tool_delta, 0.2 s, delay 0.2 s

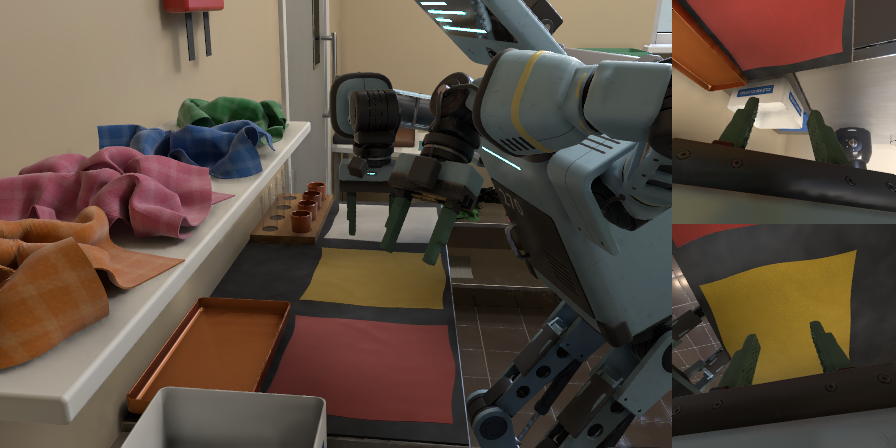R 61 379 1018, 0 100 0, -99 0 12, 58. L 94 304 742, -38 82 -44, 76 1 -65, 56. Base. Camera 498, 0 34 94, 100 1 0

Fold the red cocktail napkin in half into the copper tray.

R500500500500500500500 L500500500500500500500 B502510498
